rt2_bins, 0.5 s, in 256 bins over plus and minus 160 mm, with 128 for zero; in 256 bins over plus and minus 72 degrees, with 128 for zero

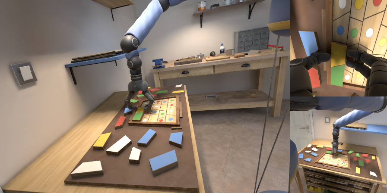R 707 -385 41, 4 -1 -100, -95 30 -4, 43, tips 0 -34 159, 15 32 161, -15 31 160. Base. Camera 718 419 388, -6 -94 -32, -98 11 -16

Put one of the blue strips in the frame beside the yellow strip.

0 128 128 144 128 128 128 184 128 129 128 128 128 127 128 128 128 128 128 128
